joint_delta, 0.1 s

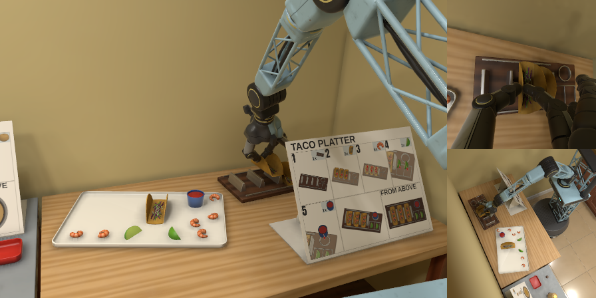R joints -21 43 -18 93 -7 20 94, 902 55 974, 46 -17 -87, 15 -95 27, 0, tips 0 -11 176, 30 110 168, 0 11 178, -30 113 167. Torso joints 528. Camera -207 509 1461, 89 -26 -37, -27 -96 4

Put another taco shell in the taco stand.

R498524495501505478506500t500504499i500501500m500494498r500503498
